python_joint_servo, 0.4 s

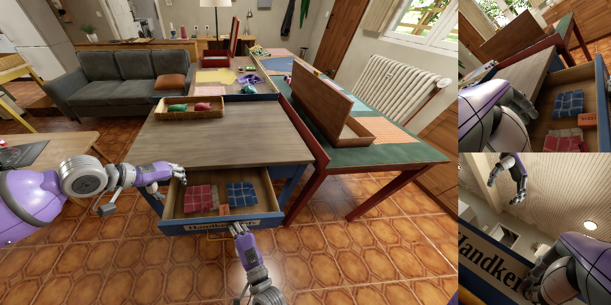R joints -1 12 -29 90 27 37 -26, 358 -41 739, 81 22 -54, 52 14 84, 0, tips 15 41 124, 24 50 125, 6 48 124, -10 41 60. L joints 69 68 -63 121 75 -38 -9, 440 151 903, 10 -14 -98, -56 81 -18, 60, tips 15 -9 125, 21 -84 125, 4 -84 125, -13 -85 122. Torso joints 443. Base. Head -5 45. Camera 162 -7 1330, 70 -6 -71, -9 -100 0
right.servo_j([-0.020, 0.214, -0.513, 1.566, 0.477, 0.643, -0.461])
right.gripper.move(0.000)
right.move_thumb(0.015, 0.041, 0.124)
right.move_index(0.024, 0.050, 0.125)
right.move_middle(0.006, 0.048, 0.124)
right.move_ring(-0.010, 0.041, 0.060)
left.servo_j([1.196, 1.185, -1.092, 2.105, 1.301, -0.657, -0.153])
left.gripper.move(0.060)
left.move_thumb(0.015, -0.009, 0.125)
left.move_index(0.021, -0.084, 0.125)
left.move_middle(0.004, -0.084, 0.125)
left.move_ring(-0.013, -0.085, 0.122)
torso.move(0.443)
base.move(0.000, 0.000, 0.000)
head.move(-0.087, 0.786)

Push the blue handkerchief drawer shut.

right.servo_j([0.066, 0.177, -0.487, 1.523, 0.492, 0.583, -0.459])
right.move_thumb(0.016, 0.045, 0.123)
right.move_index(0.024, 0.049, 0.124)
right.move_middle(0.006, 0.050, 0.125)
right.move_ring(-0.010, 0.042, 0.060)
left.servo_j([1.196, 1.185, -1.092, 2.103, 1.303, -0.656, -0.155])
left.move_index(0.021, -0.085, 0.125)
left.move_middle(0.004, -0.084, 0.126)
head.move(-0.087, 0.789)
